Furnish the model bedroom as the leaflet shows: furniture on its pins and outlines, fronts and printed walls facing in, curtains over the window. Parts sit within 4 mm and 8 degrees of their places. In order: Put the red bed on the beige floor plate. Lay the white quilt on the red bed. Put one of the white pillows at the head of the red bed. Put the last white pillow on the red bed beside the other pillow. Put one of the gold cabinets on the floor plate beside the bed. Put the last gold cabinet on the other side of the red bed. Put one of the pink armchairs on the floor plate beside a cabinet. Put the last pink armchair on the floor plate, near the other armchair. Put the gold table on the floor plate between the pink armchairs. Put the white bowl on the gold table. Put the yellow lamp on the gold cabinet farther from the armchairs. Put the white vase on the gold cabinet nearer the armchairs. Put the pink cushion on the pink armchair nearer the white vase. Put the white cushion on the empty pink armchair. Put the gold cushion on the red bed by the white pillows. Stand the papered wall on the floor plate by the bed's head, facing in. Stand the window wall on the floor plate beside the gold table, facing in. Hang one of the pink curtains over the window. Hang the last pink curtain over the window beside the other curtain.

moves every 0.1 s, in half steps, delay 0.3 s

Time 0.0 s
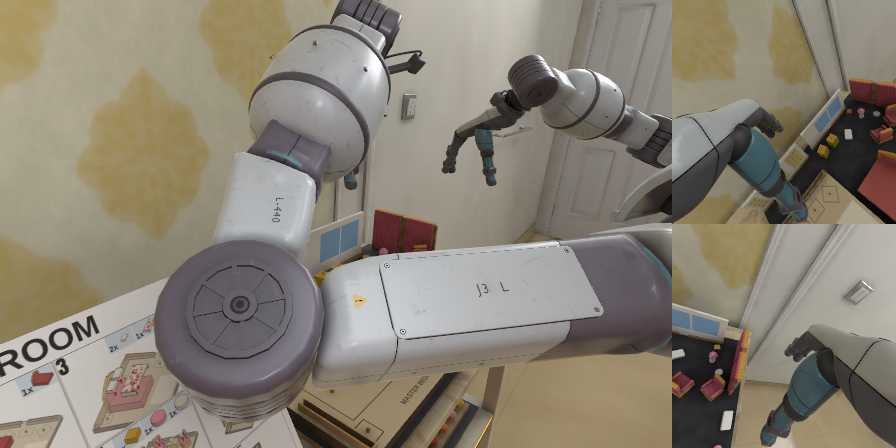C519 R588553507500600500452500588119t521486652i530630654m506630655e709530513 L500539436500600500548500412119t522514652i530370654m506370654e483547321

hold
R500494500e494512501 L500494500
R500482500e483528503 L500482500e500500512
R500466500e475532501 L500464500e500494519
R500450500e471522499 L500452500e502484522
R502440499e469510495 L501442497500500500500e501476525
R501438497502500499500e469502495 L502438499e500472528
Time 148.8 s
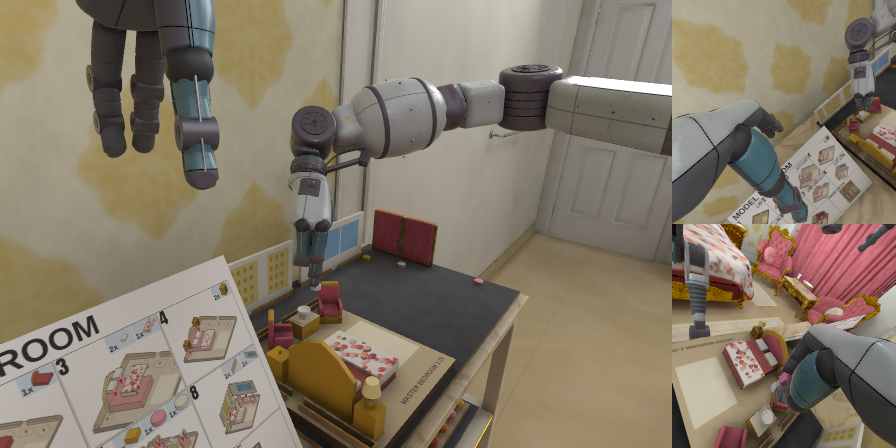C519 R493579409501600492490493401002t521541653i525570655m508556579e597505468 L466513333500600500564500423119t522514652i530370654m506370654e501492204

R472552444
R483556467
R494548487
R499526497
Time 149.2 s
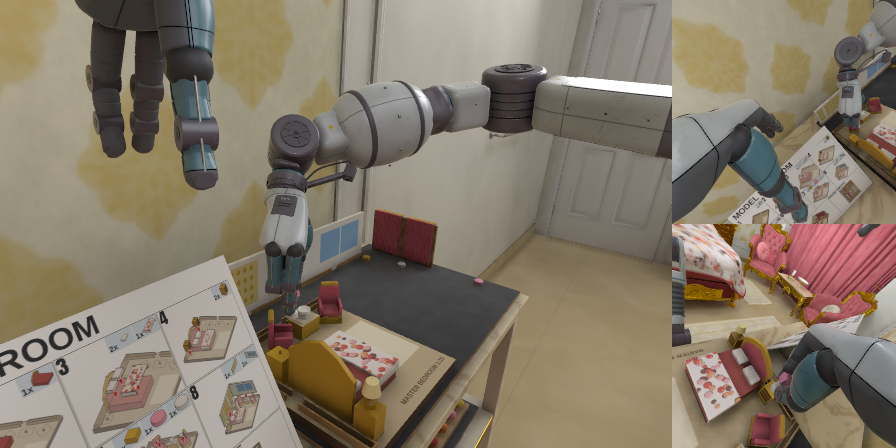C519 R485582391501600492486493401002t521541653i525570655m508556579e586506461 L466513333500600500564500423119t522514652i530370654m506370654e501492204

R500506500499502502500
hold
hold
hold
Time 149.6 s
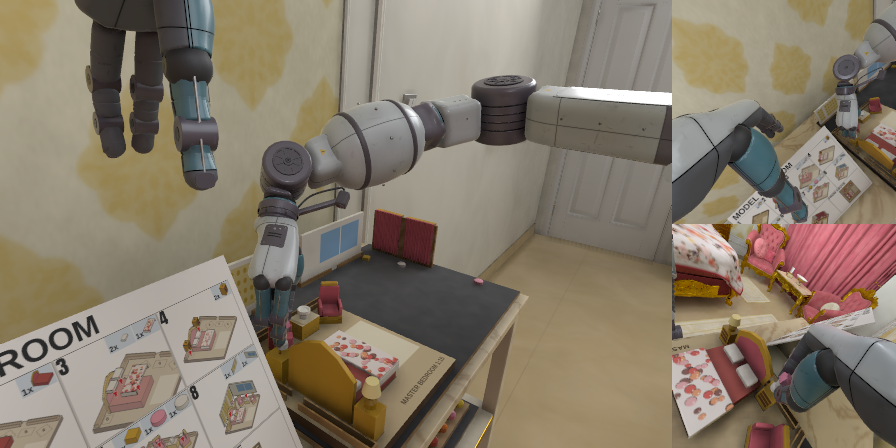C519 R483591387500600492485492401002t522541653i525570655m508556579e582511459 L466513333500600500564500423119t522514652i530370654m506370654e501492204

R497504501502500504500
R496506500503500506500
R498506499
R500508500
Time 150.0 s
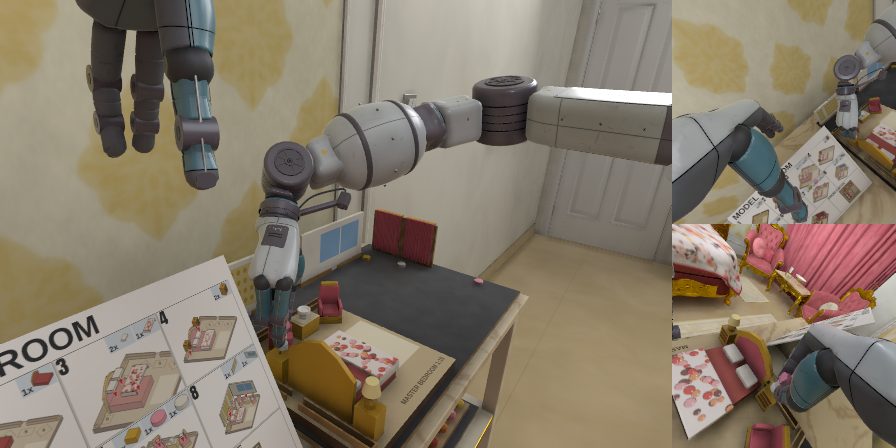C519 R483591387500600492485492402002t522541653i525570655m508556579e583512459 L466513333500600500564500423119t522514652i530370654m506370654e501492204

R499510502
R497510501
R498508499
R500508500
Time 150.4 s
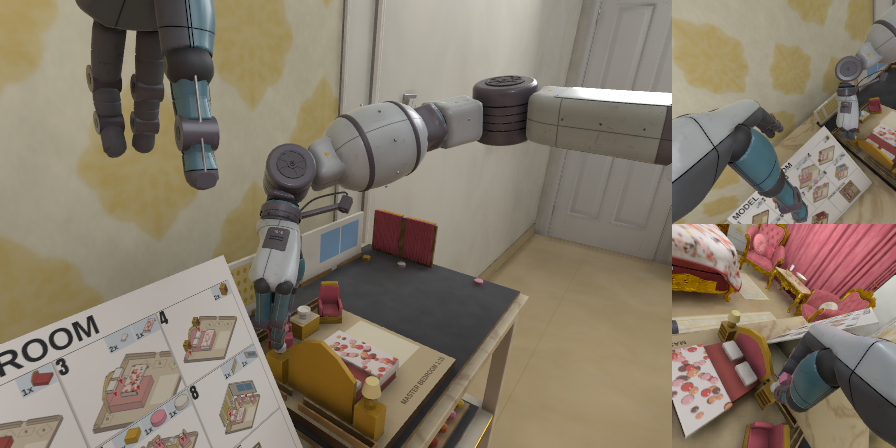C519 R482592387497600493485493401002t522541653i525570655m508556579e583512459 L466513333500600500564500423119t522514652i530370654m506370654e501492204

hold
hold
R500504500
hold
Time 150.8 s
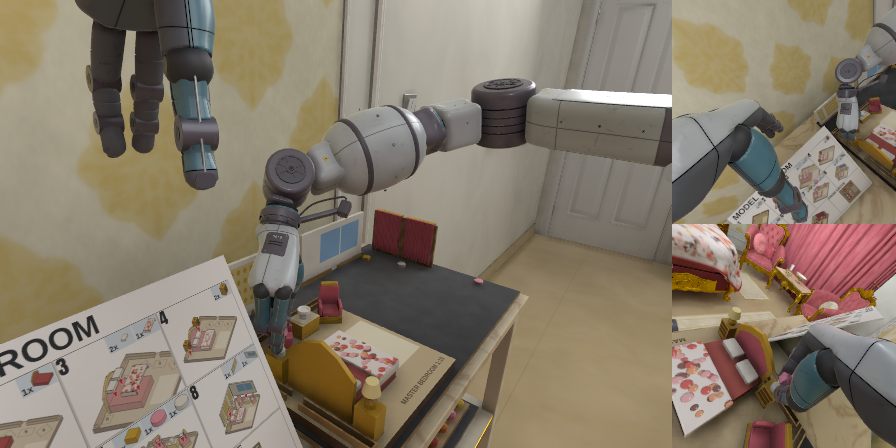C519 R482594387497600493485493401002t522541653i525570655m508556579e583513459 L466513333500600500564500423119t522514652i530370654m506370654e501492204

hold
R500500500
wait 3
Rt502507498i501494498
Rt500501500i500499500
Rt500499500i500501500
hold
Rt500499500i500501500
Rt500499500
Rt500496500i499504500
Rt500492500i498510500m500501504
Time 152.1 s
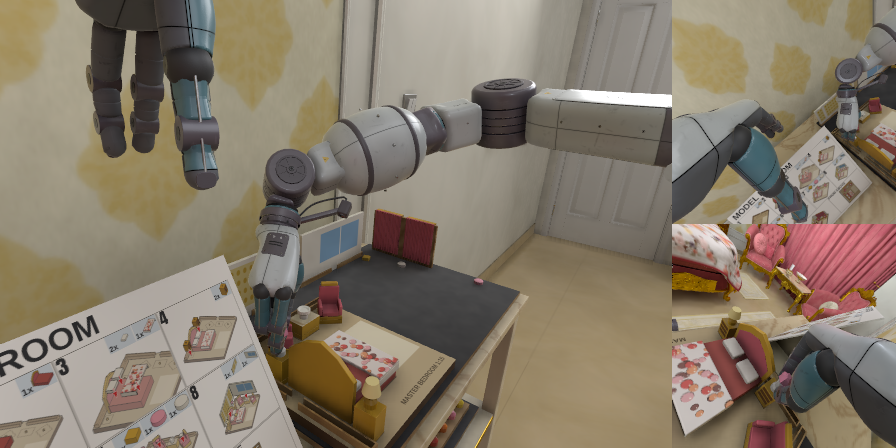C519 R482594387497600493485493401004t522539653i525572655m508556579e583513459 L466513333500600500564500423119t522514652i530370654m506370654e501492204

Rt500491500i498512499m500499508
Rt500494500m500499505
Rt500498500m500498508
Rt500501500m500499506
R500490500m500500506
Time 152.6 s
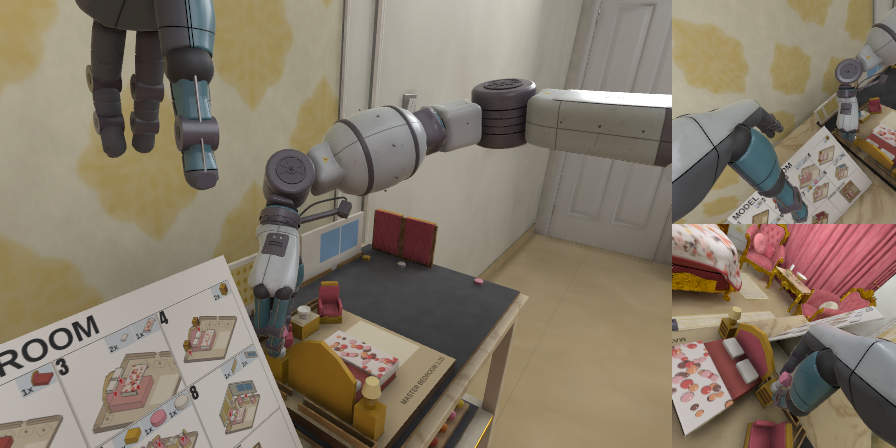C519 R482594387497600493485493401015t522533653i523580655m508556583e583513459 L466513333500600500564500423119t522514652i530370654m506370654e501492204

R500468500
R500444500m500500502
R500426500
R501420498
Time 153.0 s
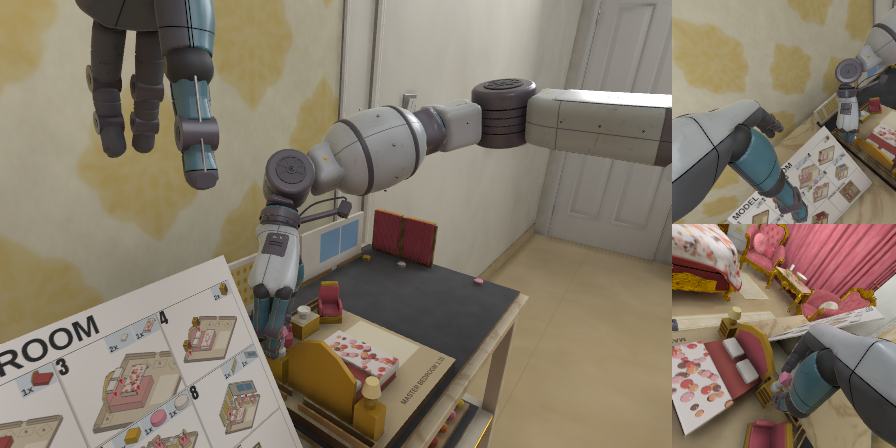C519 R482594387497600493485493401018t522531653i523585654m509554591e583513459 L466513333500600500564500423119t522514652i530370654m506370654e501492204

R501416498
R500418500
R500418500
R500416500
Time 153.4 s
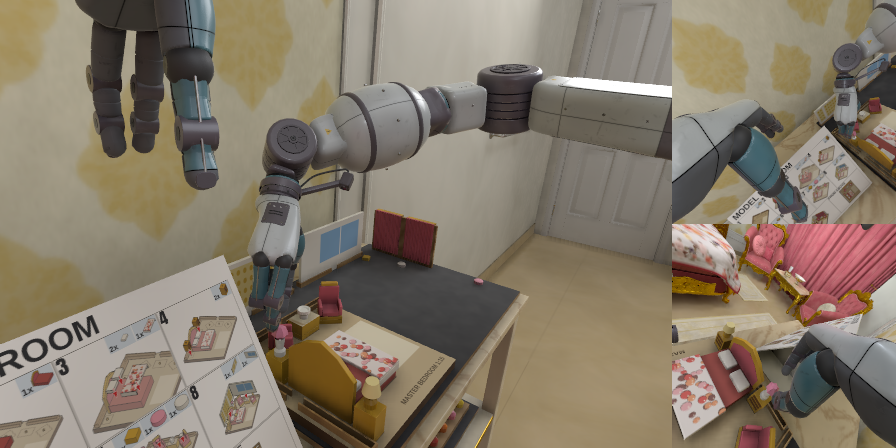C519 R482580387497600493485493401018t522531653i523585654m509554593e584505460 L466513333500600500564500423119t522514652i530370654m506370654e501492204

R500418500
R499416502
R503414502
R509436508
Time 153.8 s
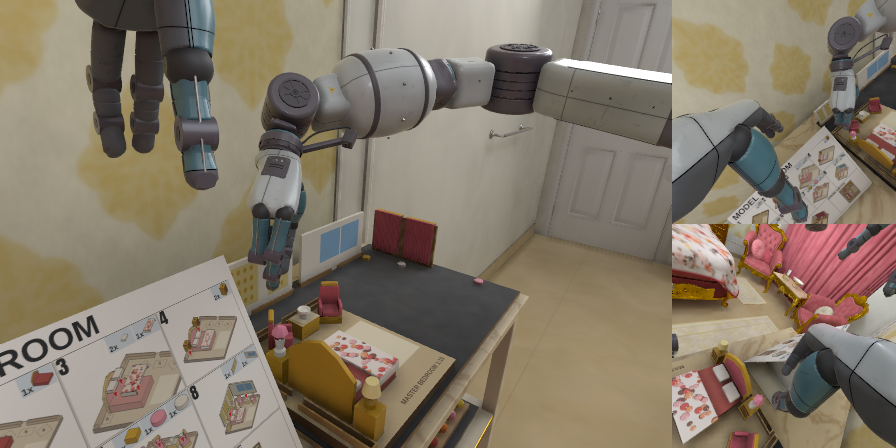C519 R482563387497600493485493401018t522531653i523585654m509554593e586496460 L466513333500600500564500423119t522514652i530370654m506370654e501492204

R521492519500498500500
R532552528
R534592529
R529608526500498500500
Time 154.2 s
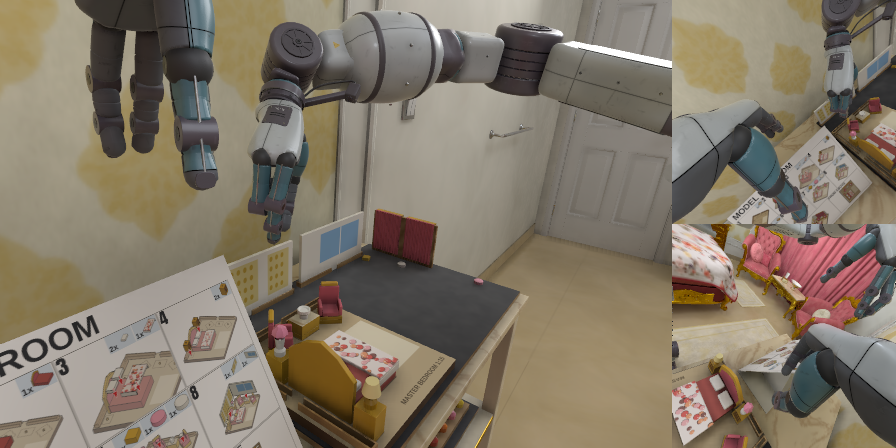C519 R483547387497600493485493401018t522531653i523585654m509554593e588488459 L466513333500600500564500423119t522514652i530370654m506370654e501492204

R526616522
R525608521500498500500
R520590517500498500500e512540512
R514566511e506526506
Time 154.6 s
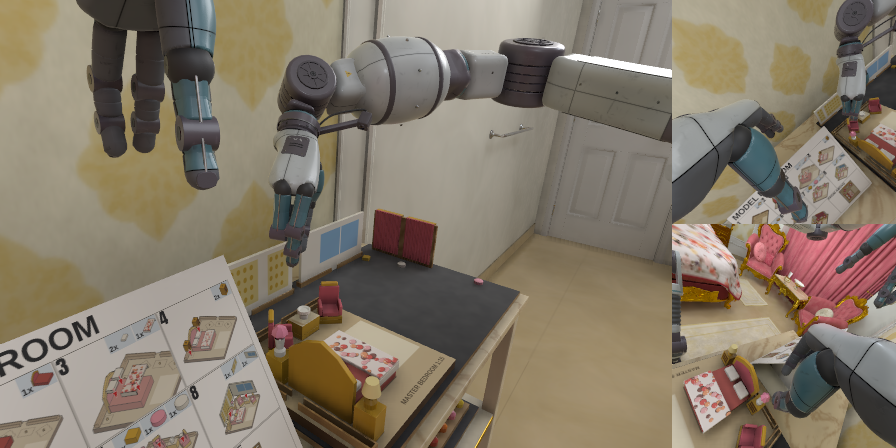C519 R489562393497600493486493401018t522531653i523585654m509554593e593495464 L466513333500600500564500423119t522514652i530370654m506370654e501492204

R506534506e499516502
R503512502
R500498500
hold
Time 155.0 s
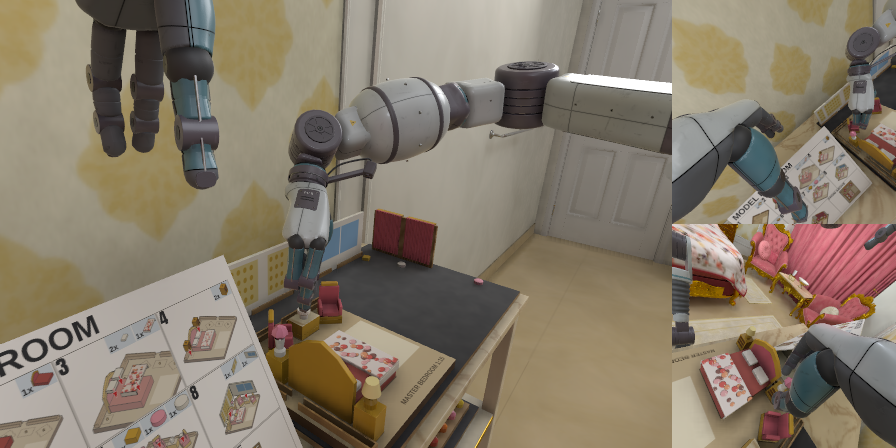C519 R493581396497600493488493401018t522531653i523585654m509554593e595504467 L466513333500600500564500423119t522514652i530370654m506370654e501491204

hold
hold
Ri500501501
Rt499492502i499510502
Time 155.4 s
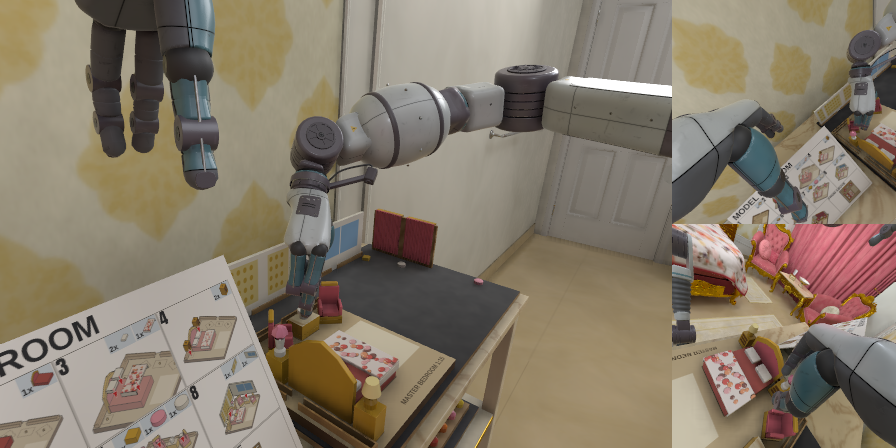C519 R493582396497600493488493401018t522531653i523585654m509554593e595506467 L466513333500600500564500423119t522514652i530370654m506370654e501492204

Rt499477502i498523502
Rt500463500i499537499
Rt501464497i500530497
Rt501476497i501521496
Rt500488498
hold
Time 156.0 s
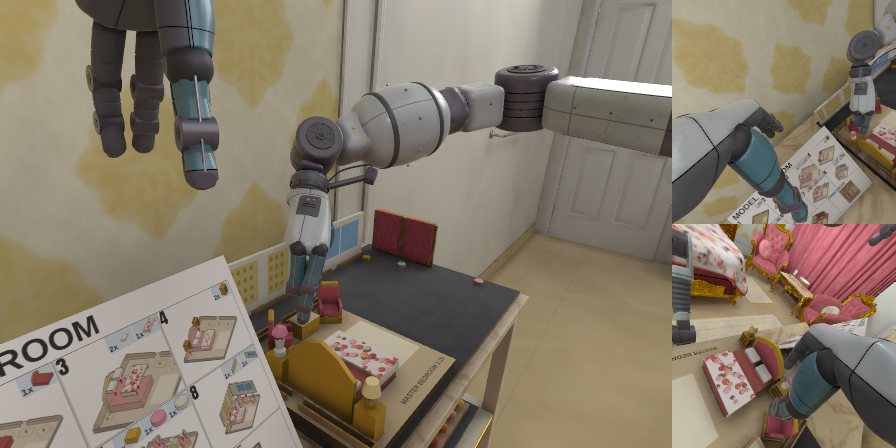C519 R493582396497600493488493401050t521511655i521609657m509554593e595506467 L466513333500600500564500423119t522514652i530370654m506370654e501492204

hold
R506474506t500508502i500497501
R515450514501498498500t500511502i499494502
R536442530t500511501i499491502
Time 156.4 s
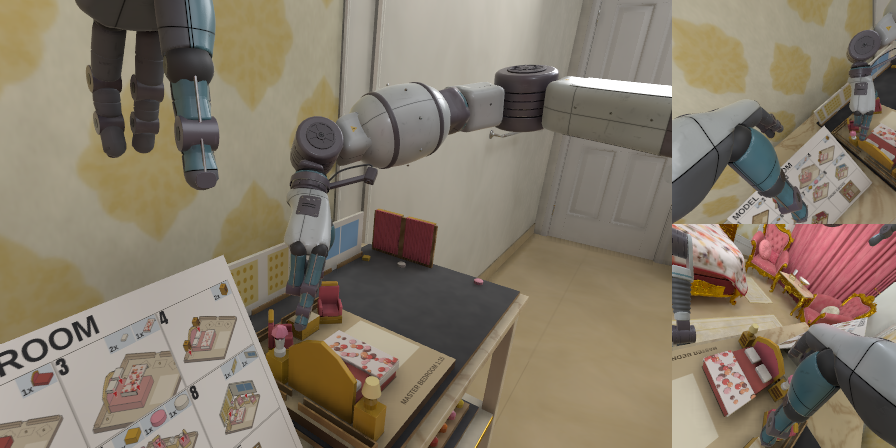C519 R493582396497600493488493401086t521486652i522630653m509554593e595506467 L466513333500600500564500423119t522514652i530370654m506370654e501492204

R553460543500496500500t500510500i500490501
R564478556498496499500t500509500i500490500
R568492558498494499500t500510500i500493499
R566506557499494497500t500510499i500494499
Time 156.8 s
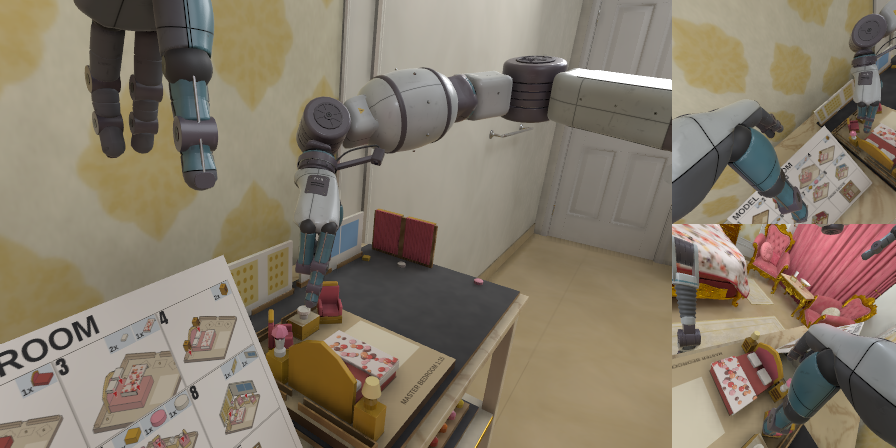C519 R498574400497600494488494401069t521498654i521620655m509554593e599501469 L466514332500600501564500423119t522514652i530370654m506370654e501492204

R564512556t500510495i500492499
R567516556501496498500t501510489i500490496
R568518558501496498500t502510485i501490491e565502520
R569520557499494497500t502507487i502490486
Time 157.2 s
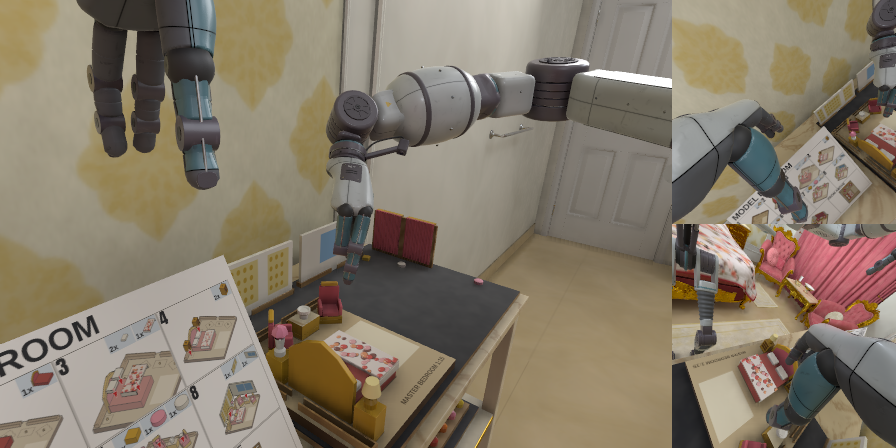C519 R511572412497600493492493401052t521510653i521610655m509554593e613501475 L466513333500600501564500423119t522514652i530370654m506370654e501492204

R566520557499494497500t502507490i503491485
R567522556t501508495i503491490
R566520557501496498500t500508497i502491495
R566520557501496498500t499502499i500497499
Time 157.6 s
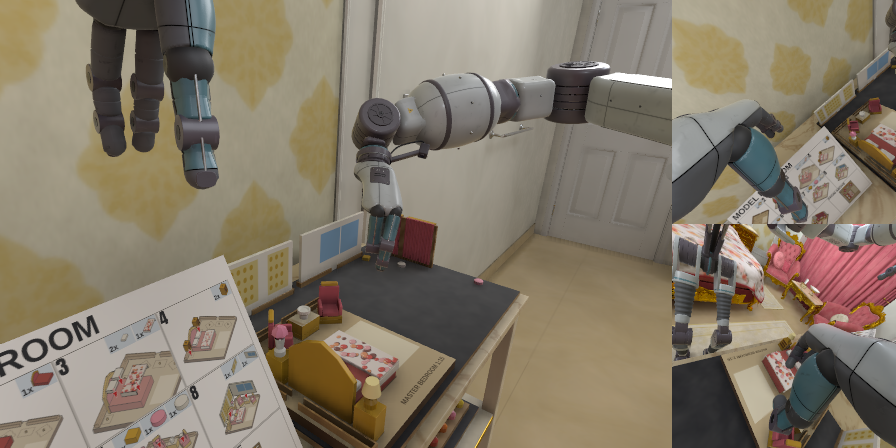C519 R525576423498600493495493400032t524522637i523595643m509554593e627502480 L466513333500600501564500423119t522514652i530370654m506370654e501492204

R567520556501494498500t500499499i500497499
R567520556i500498500e557506506
R567522556501496498500t500502500e558506504
R566520557501494498500t500501500i500499500e555504502
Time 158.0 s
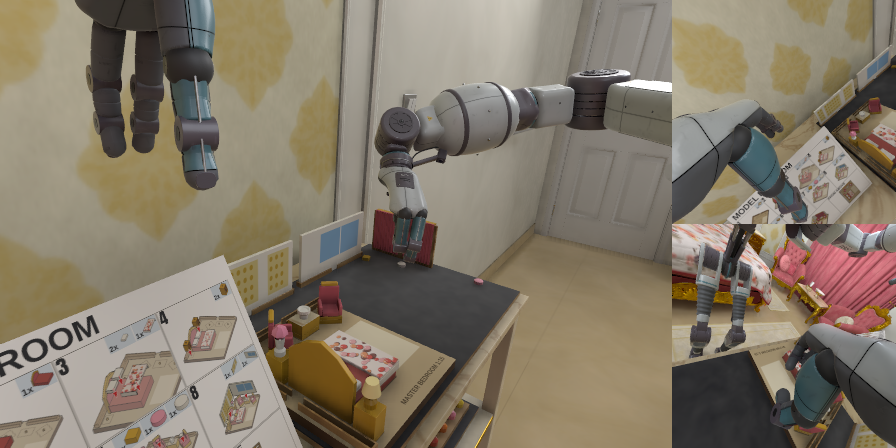C519 R539580435498600493498493400021t524529633i525587635m509554593e641505483 L466513333500600501564500423119t522514652i530370654m506370654e501492204

R566520557501494498500t500503500i500497499m500500498
R566520557i500499500m500501500
R567522556499496497500t500501500i500499500m500501500
R567520556501494498500t500502500i500501500m500500501
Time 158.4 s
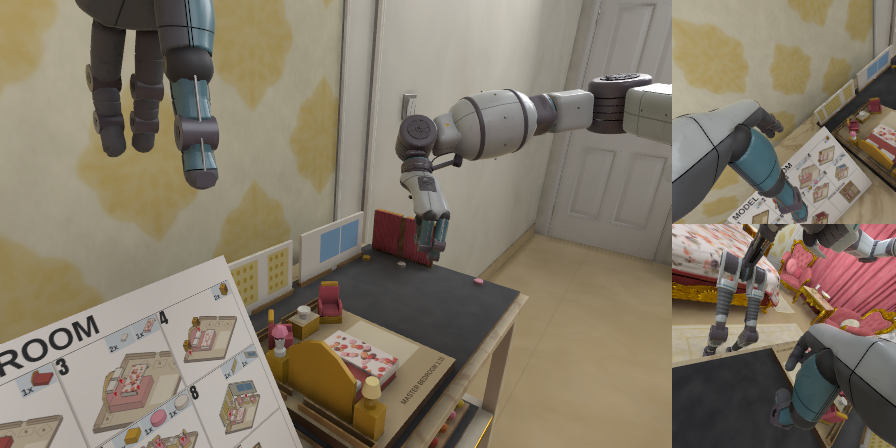C519 R552584447498600493502493400020t524529633i525585635m509554593e654507484 L466513333500600501564500423119t522514652i530370654m506370654e501492204

R567520556502494497500i500501500
R564522556502496497500t500501500e550502494
R565524555501496498500e548502493
R567526556501496498500e541506494
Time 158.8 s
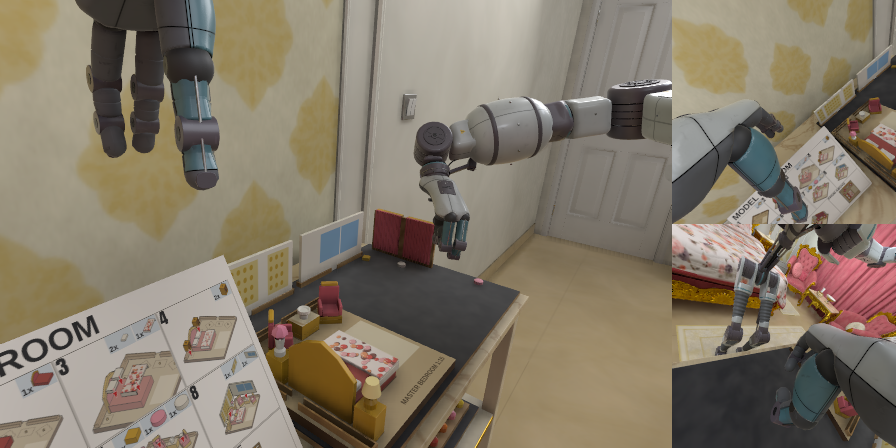C519 R566588458499600493505493400018t524531633i526584635m509555593e666509483 L466513333500600501564500423119t522514652i530370654m506370654e501492204

R566530557501496498500e542510492
R566538557501496498500e536516494
R564546554501496498500e532516493
R557556545501496498500e521520496
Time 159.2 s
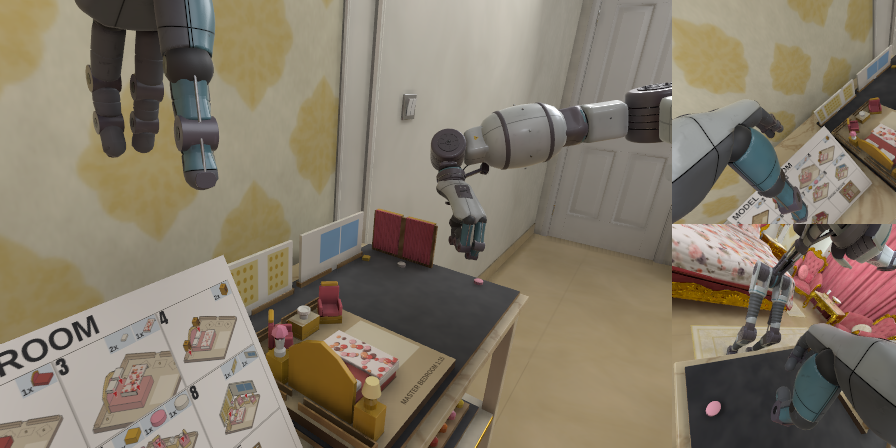C519 R579593470500600494508494400017t524532633i525584635m509554593e676510482 L466513333500600501564500423119t522514652i530370654m506370654e501492204

R546560541501496498500
R531568525
R516558516
R506536506503498499500
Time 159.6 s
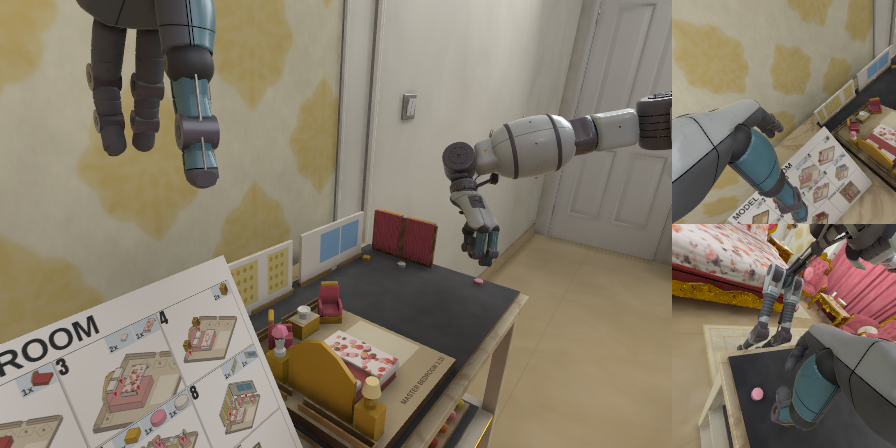C519 R591603480500600493510493401017t524532633i525584635m509554593e683514480 L466513333500600500564500423119t522514652i530370654m506370654e501491203

hold
hold
R501500498
hold
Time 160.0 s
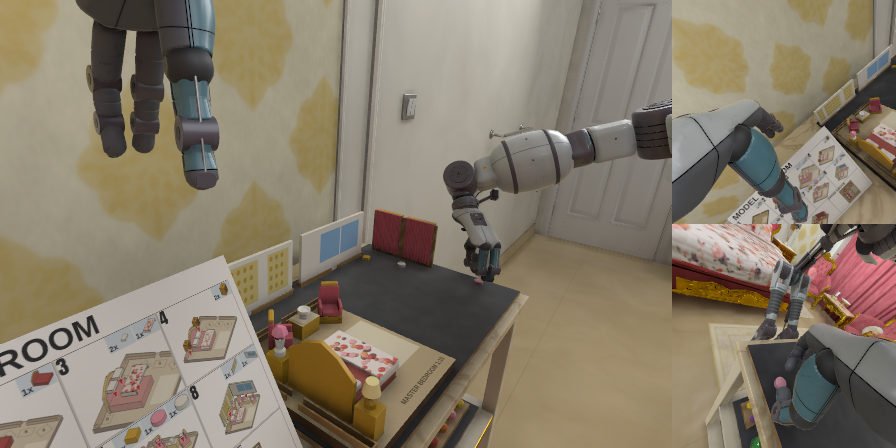C519 R595613483501600494512494401017t524532633i526584635m509554593e683518481 L466513333500600500564500423119t522514652i530370654m506370654e501492204

hold
R498514499
R499524497499502502500t500502500i500498500
R501522498t500505500i501495500
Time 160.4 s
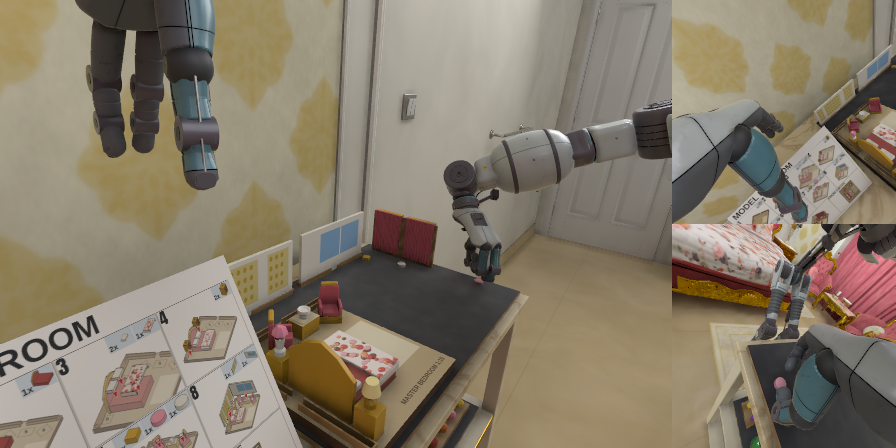C519 R595613483501600494512494401017t524532633i526584635m509554593e683518480 L466513333500600500564500423119t522514652i530370654m506370654e501492204

R500508500
R500500500500500500500i501495500
Ri500495500
Rt500501500i500495500
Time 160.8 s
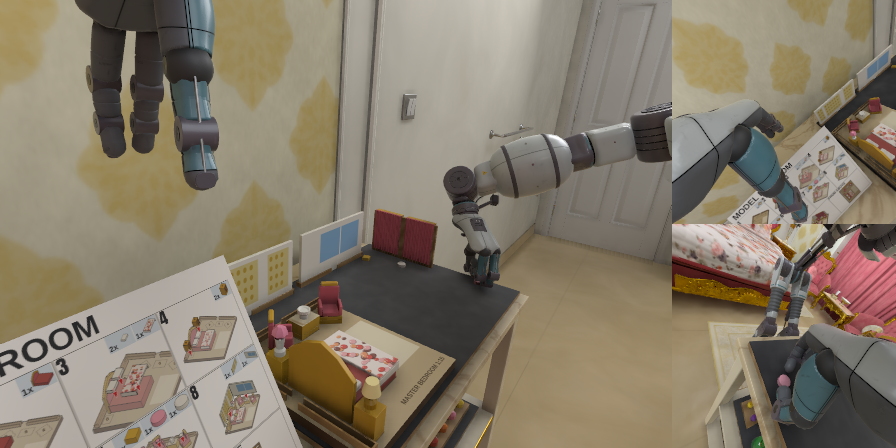C519 R595616483501600494511494401013t524535633i526581635m509554593e683520480 L466513333500600500564500423119t522514652i530370654m506370654e501492204

Rt500502500i500495500
Rt500503500i501495500
Rt500504500i501495500
Rt500500499i500499499
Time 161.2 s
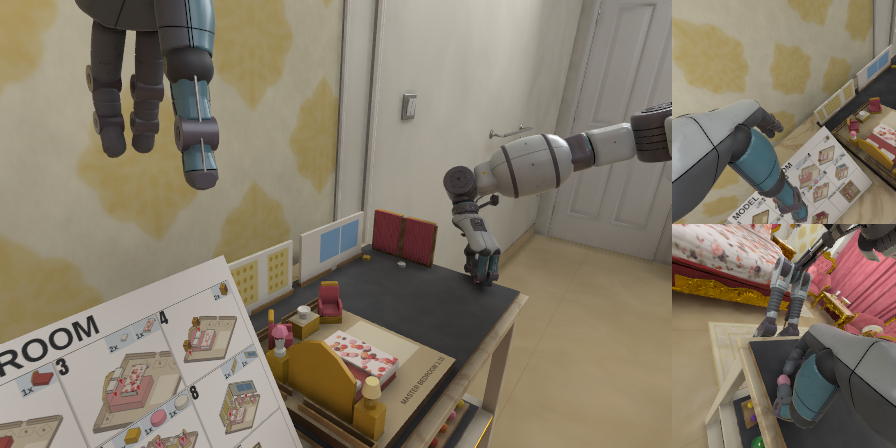C519 R595616483501600494511494401007t524537633i526576635m509554593e683520480 L466513333500600500564500423119t522514652i530370654m506370654e501492204

Rt500502498i500497498m500500497
Rm500499496
Rt500504499i500496499
Rm500500496
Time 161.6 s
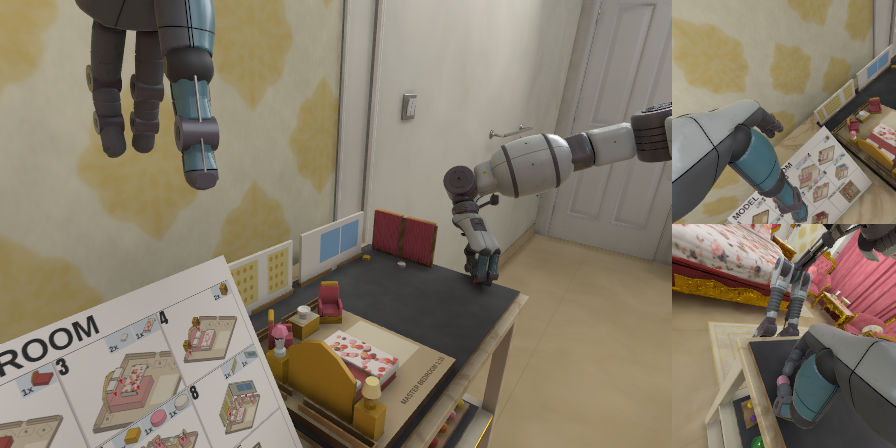C519 R595616483501600494511494401006t524538633i527574636m509554593e683520480 L466513333500600500564500423119t522514652i530370654m506370654e501492204

Rm500500496
Ri501496498m500500496
Rm500500496
hold
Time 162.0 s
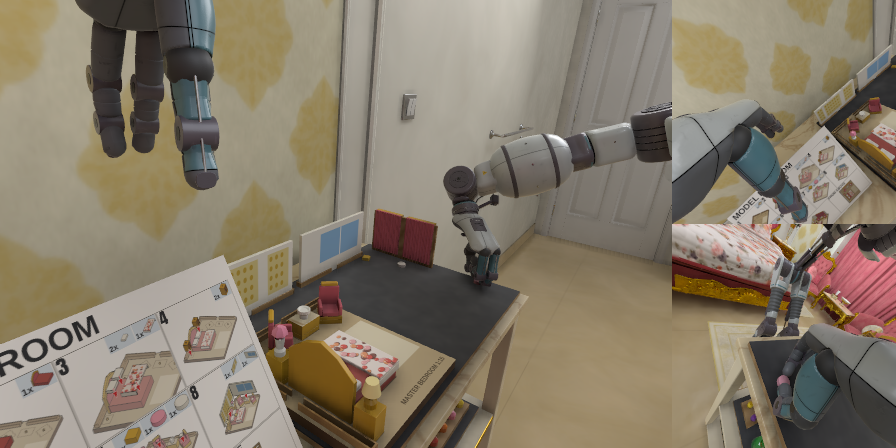C519 R595616483501600494511494401005t524538633i527573636m509554588e683520480 L466513333500600500564500423119t522514652i530370654m506370654e501492204

R498488499
R495466497m500501499
R483444490e499474502
R468434476499500502500e492470502
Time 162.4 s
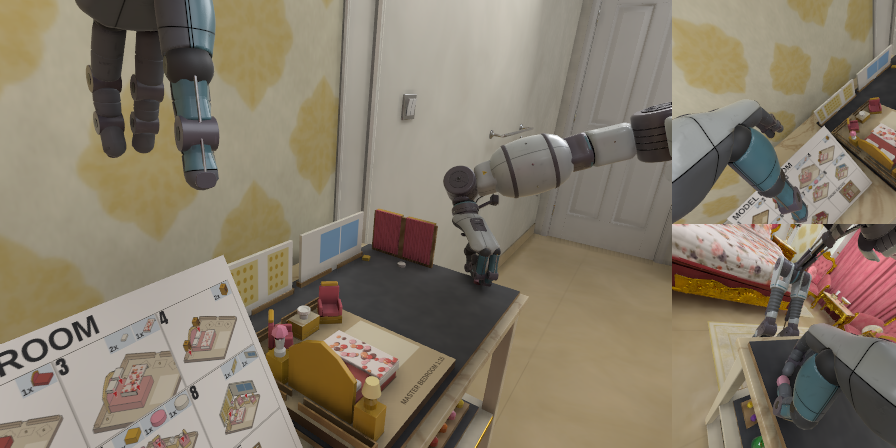C519 R595616483501600494511494401006t524538633i527573636m509554583e683520480 L466513333500600500564500423119t522514652i530370654m506370654e501492204

R450438463
R434448454500500504500
R426464449500500504500
R419468445499500506500
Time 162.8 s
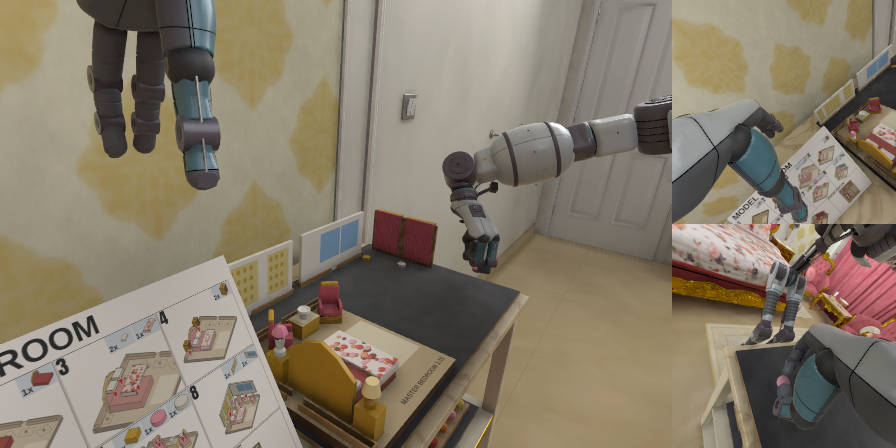C519 R590605479500600494511494401006t524538634i527573636m509555582e683516481 L466513333500600500564500423119t522514652i530370654m506370654e501492204

R413476442499500506500e438490510
R411482438499500506500
R408484436499502506500
R408486436498502508500
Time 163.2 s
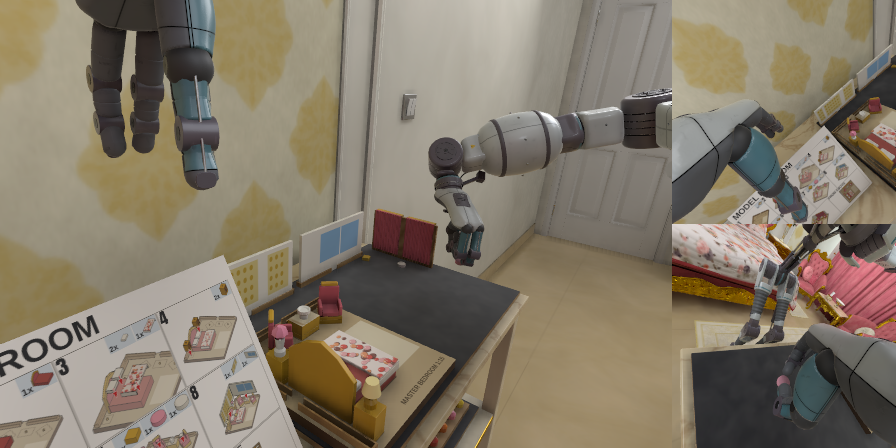C519 R575597469497600494511494401006t524538634i527573636m509555582e675514482 L466513333500600500564500423119t522514652i530370654m506370654e501491204

R408488436498500508500e426500503
R408488436498500508500e426498500
R406488435498500508500e422500498
R406488435499500509500e421502495
